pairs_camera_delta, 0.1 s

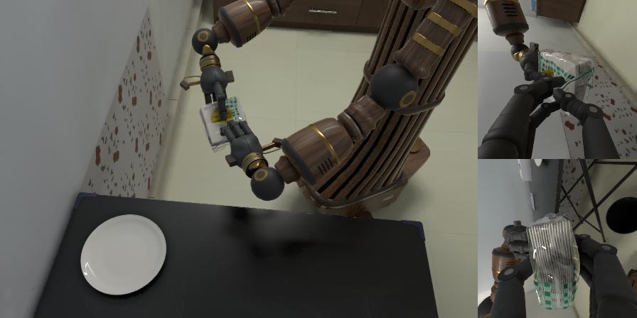R -46 -116 1148, 23 96 -17, -13 20 97, 27, tips 0 -22 144, 23 22 147, 0 23 147, -23 22 146. L -20 -75 1095, -36 -56 75, 10 77 63, 0, tips 0 2 142, 23 2 143, 0 -13 148, -23 2 143. Camera 1713, 1 -58 -82

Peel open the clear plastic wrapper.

R: position x=+2 y=-6 z=-3 rotation rx=-1.9 ry=+0.7 rz=-0.5 grip=-15 thumb thumb_x=+0 thumb_y=+16 thumb_z=-5 index index_x=+0 index_y=-9 index_z=-3 middle middle_x=+0 middle_y=-10 middle_z=-3 ring ring_x=+0 ring_y=-9 ring_z=-3 | L: position x=+3 y=-4 z=-8 rotation rx=-1.9 ry=+0.7 rz=-0.5 grip=+20 thumb thumb_x=+0 thumb_y=+19 thumb_z=+3 index index_x=+0 index_y=-17 index_z=+3 middle middle_x=+0 middle_y=-6 middle_z=-2 ring ring_x=+0 ring_y=-19 ring_z=+3
